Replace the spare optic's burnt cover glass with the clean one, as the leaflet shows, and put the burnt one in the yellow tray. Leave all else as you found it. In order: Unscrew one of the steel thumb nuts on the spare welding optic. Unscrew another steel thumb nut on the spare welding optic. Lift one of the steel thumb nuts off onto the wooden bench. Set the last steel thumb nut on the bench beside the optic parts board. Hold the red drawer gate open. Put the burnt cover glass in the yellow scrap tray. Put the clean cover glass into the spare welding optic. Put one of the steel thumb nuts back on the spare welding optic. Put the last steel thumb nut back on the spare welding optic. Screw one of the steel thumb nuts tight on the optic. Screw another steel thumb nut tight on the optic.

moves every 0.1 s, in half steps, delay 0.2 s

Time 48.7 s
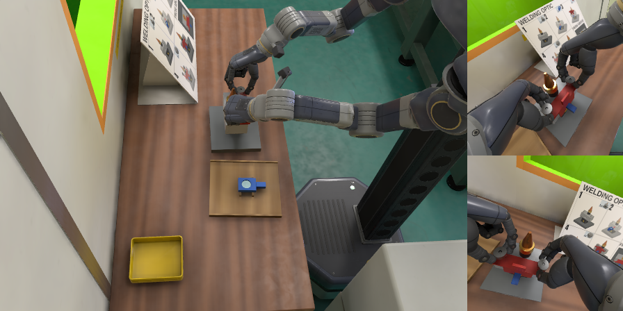C556 R517738471498595469400500506020t515528624i524563626m506563626r490540566l479539560e593727535 L519738446513595529592500460019t515471625i524437626m506436626r490460566l479461560e602724436

R502498500500482502500t502514496i498492497m500494497r500500497 L502498498500482502500r500500497
R502498498500478500500t502515496i499490497m500493498r500500497l501500497 L504498498500478502500t501485496i499507498m499508497r500500497l501499497
R500498498500474500500r500500497 L504498498500474500500r500500497
R500498498500472500500r500500497l500500498 L504498499500472500500t501488497i499506499m500507498r500500497l500500498e523502509
R502498500500470500500r500500497l500500498 L504498499500470500500r500500497l500500498
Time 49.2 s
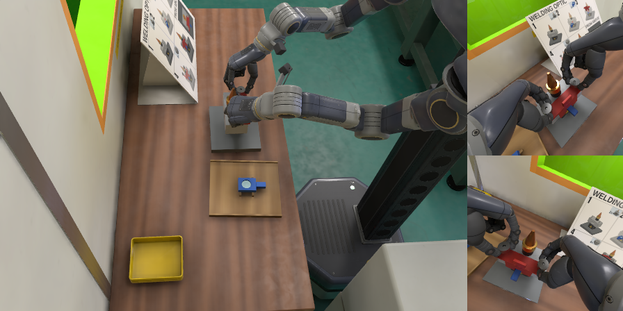C556 R517738471503595469401500489017t515530624i524562625m506562625r490540562l479540556e593726537 L520738445507595530597500476017t515469624i524438625m506436625r490460562l479460556e606726436

R502496498498468500500 L504498498500468500500i499505498l500500498
R502496498500468500500r500501498l500501498e483476522 L504498498500468500500r500499497l500499498
R502498498500468500500 L504496498500468500500
R502498498500468500500 L504496499500468500500
R501496496500470500500r499501499l500501498 L504496499500470500500t501487496r500499499l500499498
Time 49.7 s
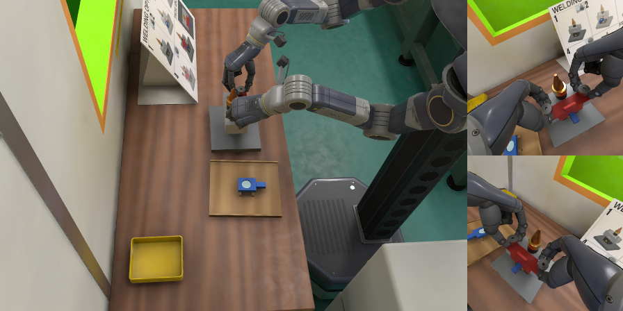C556 R517738471512595472408500461017t515530624i525561626m507562625r490540558l479540553e590721543 L520738445499595531600500506017t515469624i524438625m507437625r490460558l478459553e614727437

R501494496500474500500 L504496499500474500500
R502492498498486500500 L504492498500484500500
R502490498500496500500t503515496r500501499 L504490498i499505499m499506497r499498499
R502484500 L504486499
R502480500 L502482498498502500500
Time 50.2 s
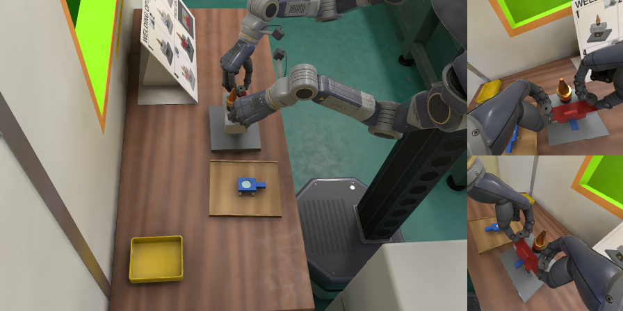C556 R517737471518595474419500442017t515530624i525561626m507562625r490541557l478541551e585717545 L520737446492595530596500527017t515469624i524438625m507437625r490458556l478458551e618726439

R503474506500498500500 L502478498498510500500
R504472518500496500500 L502478498500518500500
R505482540500494500500 L506482497502526500500
R506496558500490500500e521494523 L514486496500530500500
R506506564500488500500e525496525 L523492493500532502500
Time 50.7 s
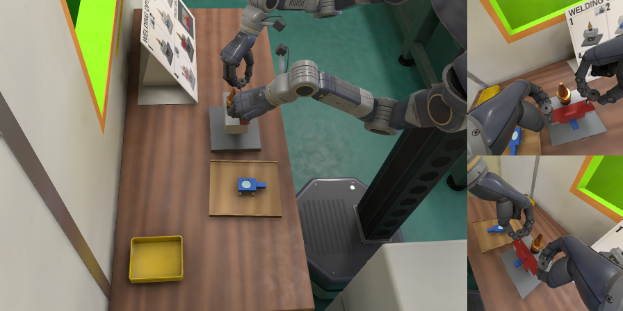C556 R517731474519595475420500440017t516530624i525561626m507561625r490542556l478541551e583714547 L520732445495595530598500518017t515469624i524437625m506436625r490457556l478458551e615725440

R506516562500488500500e527500519 L529498492500534500500
R507532552500490500500e527508509 L533500490500536500500
R505548538500492500500e526514499 L533500492502536500500
R503560522e523518491 L533502492502536500500
R503566508500498500500 L533502492500538500500
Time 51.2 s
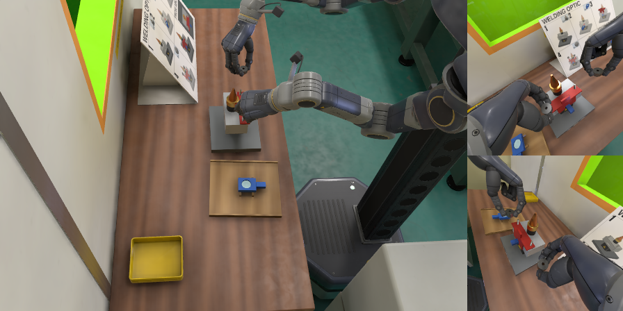C556 R518737490521595477426499432017t516530624i525561626m507561625r490542556l478541551e590715552 L527731444504595530599500486017t515469624i524437625m506436625r490457556l478458551e612726437

R502568500 L533500492500538500500e485500496
R502568498 L533500492500536500500
R504564498 L533500492500536498500
R502558500 L533502492500536498500
R502546498 L533508492502536500500t501487496i499507498m500508497
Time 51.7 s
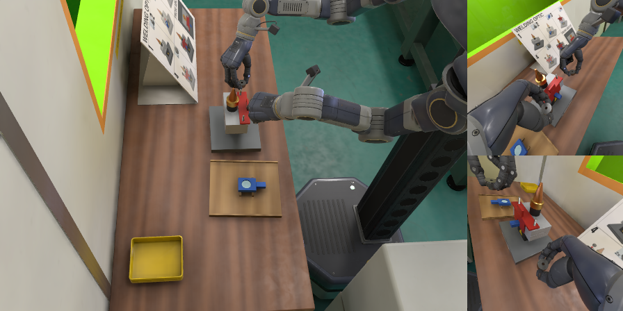C556 R518755492521595477428499431017t516530624i525561626m507561625r490542556l478541551e596721547 L536731442514595527588500452017t515469624i524437625m506436625r490457556l478458551e609727434

R504534498 L533518494502536500500
R502526498 L529544494500532500500
R502518500e498498500 L524572495500526500500e533520472
R502508498 L516592496e544524466
R502502500m499496499r500501499 L508598497500504500500e547524460
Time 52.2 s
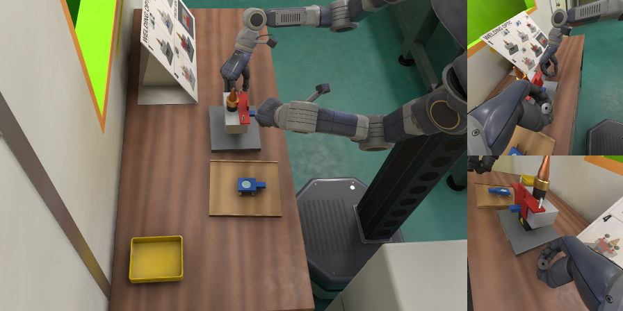C556 R518767492521595477427500431017t516530624i525561626m507561625r490542556l478541551e599724544 L544739441523595521568500427017t515469624i524438625m506436625r490457556l478458551e609729429

R502502500502500500500 L502594498e539518463
L500582498
L502560498
L502538500
L502518500
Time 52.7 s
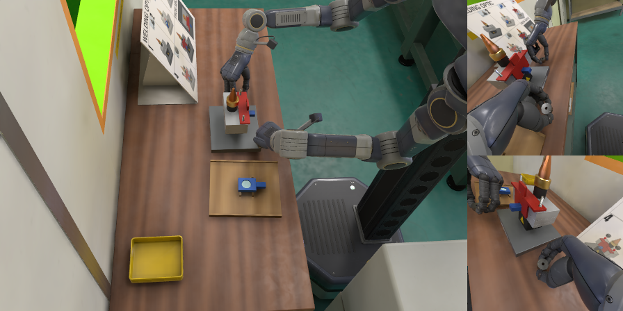C556 R518767492521595477427499431017t516529624i525561626m506561625r490543556l478541551e599724544 L546764440524595520565499424017t515469624i524438625m506437625r490457556l478458551e620735420

hold
hold
R502498500500500500500
hold
Lt500486496i498508498m500505499
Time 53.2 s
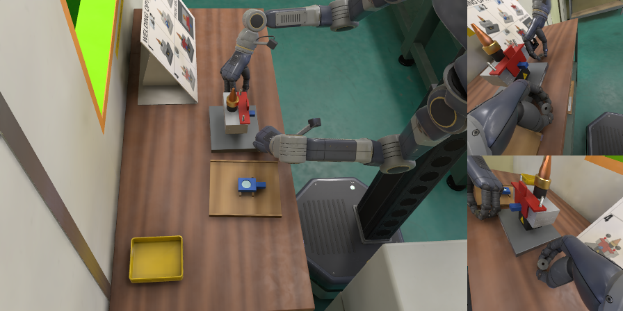C556 R518767492521595477428499431017t516529624i525561626m506561625r490543556l478541551e599724544 L546767440523595520565500424016t516468624i525438625m506438624r490457556l478458551e622736417

R502500498
R502498498
hold
hold
Rt501515495i497490496
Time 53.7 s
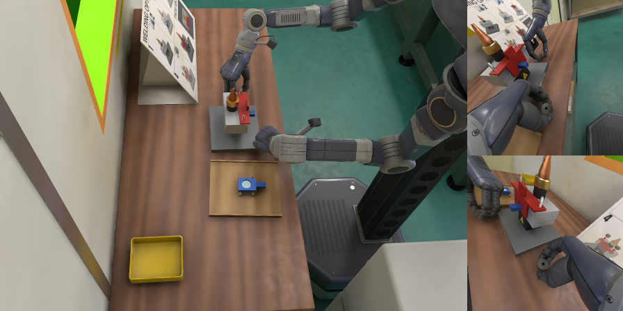C556 R518767492521595477427499431017t516530624i525561626m506561625r490543556l478541551e599724544 L545767440523595520565500424016t515468624i524437626m506439624r490457556l478458551e622736417

Ri498490497m500497499 Lt502487496i498508497m501504498
R502500500t501507498i499495498m500499499 Lt501494498i499504498m500502499
R502504500t501500500i501500500m500501500 Lt500501500i500499500m499500500
Rt501498500i500502500m500501500 Lt500501500i500498500m500498500
Rt500498500i500503500m500503501 Lt500502500i500497500m500497500
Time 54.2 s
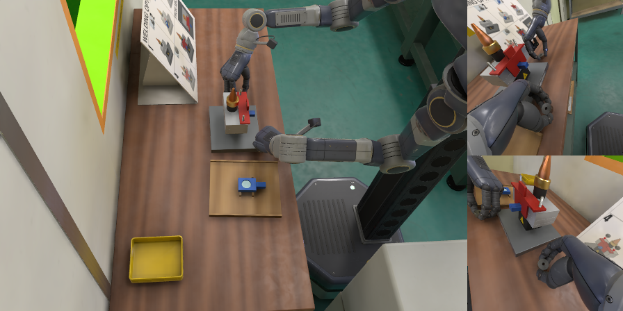C556 R518767492521595477428499431018t516529624i524562625m506561625r490543556l478541551e599724544 L545767440523595520565500424017t515469624i525437625m506438624r490457556l478458551e622736417

R502488500t500497500i500504500m500505501 L500488498t500503500i500496500m500495501
R502468500t500495500i500507500m500509501r500498502l500499501 L500466500t500509500i500491500m500490501r500502502l500501502
R506442497502506504500t499497500i500505500r500499503l500499503 L499444494499504504500t500511500i499490500m501488501r500501504l500501503
R511424494506512511500t499499500r500498507l501498506 L498434484495512511500r501503504l501502506
R515426490508518517500l500500504e529504504 L495440476494520515500r500501506l501501504
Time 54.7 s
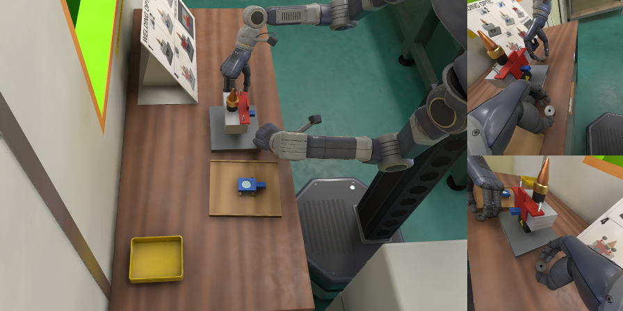C556 R518762492520595477427499432030t516524624i524568626m506568625r490542557l478541551e599723545 L545762440523595520565500424032t515476624i525429626m505430625r490458557l478459552e621735418

R517438488511522521500i499500500l500500502e534510496 L492458471492524519500r500500504
R517444488511522523500r500500502l500500502e535516487 L490472469493526521500r500500504l500500502
R517448488511522523500r500500502 L488476469491526521500
R516450486511524521500r500500502 L490474469490526519500r500500502l500500502
R516450482509524521500r500500502l500500502 L490474471490526519500
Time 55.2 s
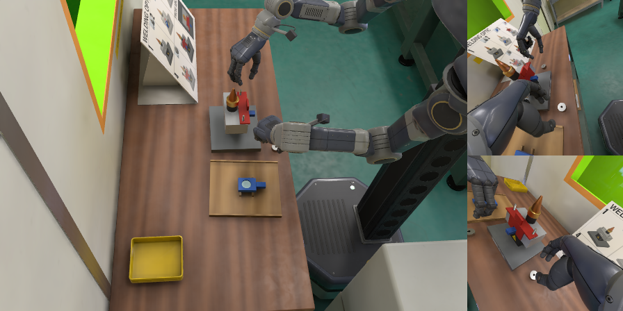C556 R521744490499599484416490446032t515524624i524570625m506570625r490540563l478540557e607726544 L542750433510599510548504412044t515482624i524424625m506424625r490460564l478460557e613733422

R517454474509524521500 L490476471493524521500r500500501
R515460464507526521500l501500501 L492476469493524521500l501501501
R515468448503526520500 L492478469490524519500
R513480430500528518500 L490478471490524519500
R512490420498526514500e508522422 L493480475494520517500
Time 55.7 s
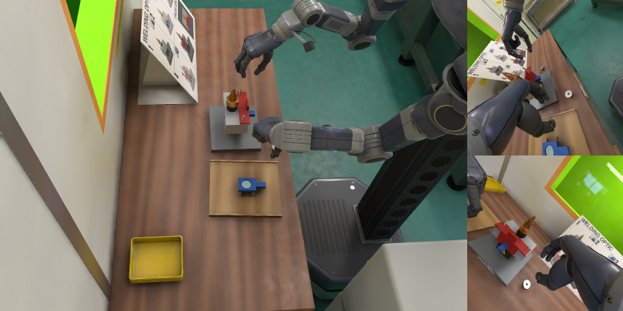C556 R524732483476597494409475466032t515524624i523570625m506570625r490540566l479540559e613732533 L538743424491600501525503403044t515483624i524424625m506424625r490460566l479461559e606732422

R510498420495522511500e499512444 L496486482495514511500e489502477
R509502428495518509500e482506470 L499492490497508506500e496508470
R507502443495514509500 L501498496499504504500
R505502461497510506500
R504500481498506502500
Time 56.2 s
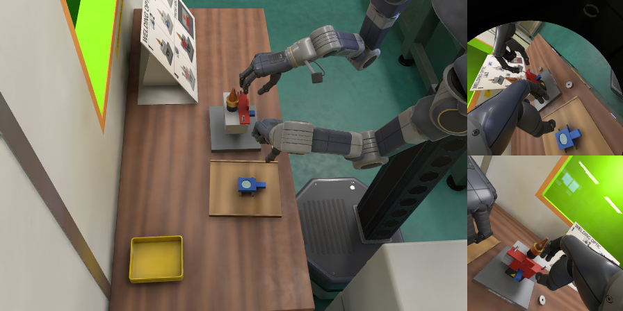C556 R526731463465594496407465487032t515524624i523570625m506570625r490540566l479540559e613737517 L536739419480598498510500401044t515483624i524424625m506424625r490460566l479461559e602731417

hold
hold
hold
hold
hold
hold
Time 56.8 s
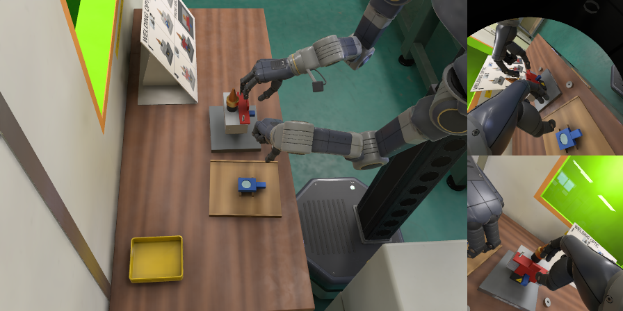C556 R526731459463593497408463491032t515524624i523570625m506570625r490540566l479540559e609736516 L536739419479598498510500400044t515483624i524424625m506424625r490460566l479461559e602732417

R502500502
hold
hold
R500512500498500502500
R496524499e556508464
R496524497e569506441 L502498502
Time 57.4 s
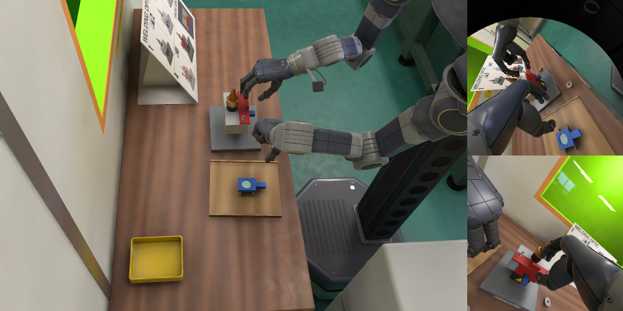C556 R526731459463593497408462491032t515524624i523570625m506570625r490540566l479540559e609736516 L536739419479598498510500400044t515483624i524424625m506424625r490460566l479461559e602732417

R500526498e579500423
R502528502e568494435 L502500500
R504524501e545494460
R502512500m501500500e520496483
hold
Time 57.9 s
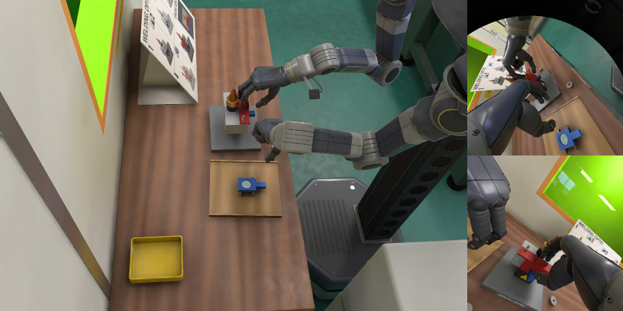C556 R525739459462593496408462491031t515524624i523570625m506570625r490540566l479540559e628737501 L536739420479598498510500400044t515483624i524424625m506424625r490460566l479461559e602732417

hold
R502500500
Rt500504500i500496500m500496500
R500500500t500505500i500495500m500495500
R498498500i500495500m500495500
R498498500t500504500i500495500m500495500
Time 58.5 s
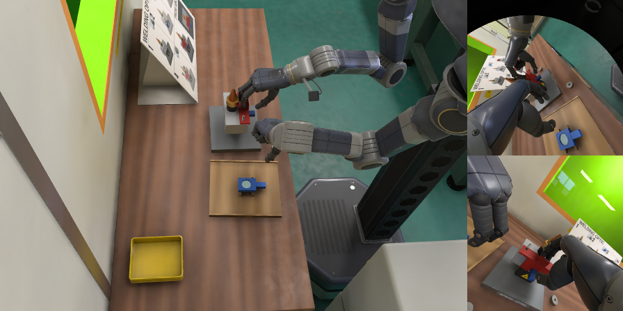C556 R525740459462592496408462491029t515524624i523569625m507569625r490540566l479540559e630736499 L536739420479598498510500400044t515483624i524424625m506424625r490460566l479461559e602732417

R498498500t500504500i500495500m500495500
R498496500t500504500i500495500m500495500
R498496500t500504500i500494500m500495500
R498498500t500504500i500494500m500494500
R498498500t500504500i500494500m500494500
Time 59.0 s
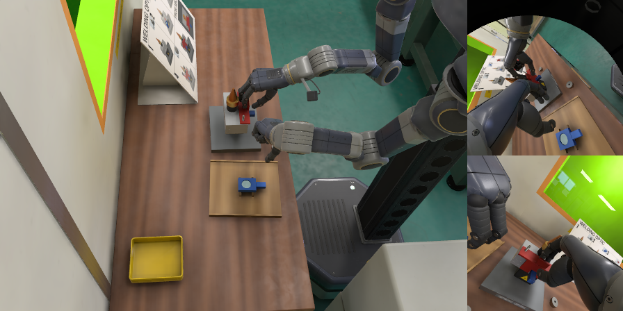C556 R524739459462592496408462491015t515531624i523561626m507561625r490540566l479540559e627737502 L536739420479598498510500400044t515483624i524424625m506424625r490460566l479461559e602732417

Rt500504500i500499499m500499499
Rt500504500
R502498500t500502499i500496499m499497499
Rt500508497i499492498m499493498r500500498l500500499
Rt501514495i498489497m499490497r500500497l500500497
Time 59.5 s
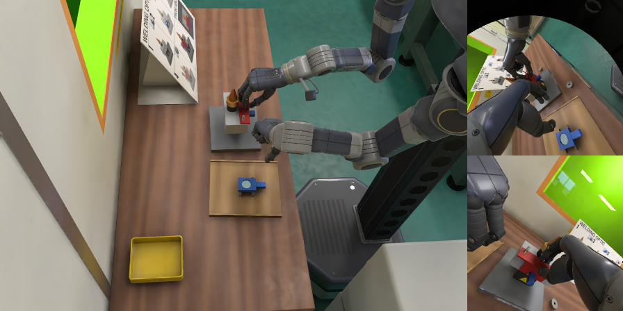C556 R523739459462593496408462491005t515536625i524556625m507557625r490540566l479540559e623738505 L536740420479598498510500400044t515483624i524424625m506424625r490460566l479461559e602732417

Rt502517494m500491496
R502498502r500500497l501500498
R502496502i498491497r500500497l501501498
R504480501l500501498e457498538
R504464501r500500497l500500498e427494556
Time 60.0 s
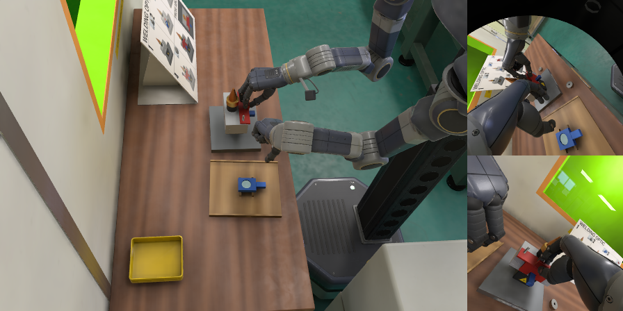C556 R523739459462593496408462491002t515537624i524553626m507554625r490540563l479540556e622738506 L536739420479598498510500400044t515483624i524424625m506424625r490460566l479461559e602732417

R509456505500500498500i497491496l500500498e427492546
R514454512r500501497l500501498e447492527
R521460540501500496500e501498504
R521472570501500494500e557506472
R510484590r499501499l500501498e593508427
